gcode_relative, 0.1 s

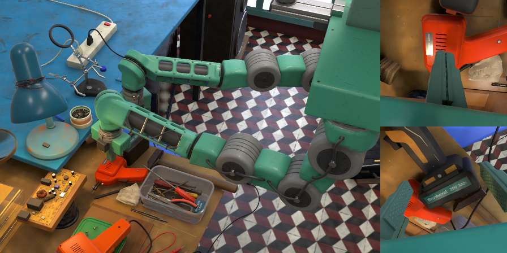R 615 33 85, 7 10 -99, -56 -82 -12, 104. L 617 166 72, 10 -8 -99, -96 24 -12, 0. Base. Camera 74 1093 1204, 22 -70 -68, -94 -34 4

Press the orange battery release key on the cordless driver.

T1 G91 G1 X0.4 Y-0.3 Z-5.5
T2 G91 G1 X-0.1 Y-1.6 Z-6.4
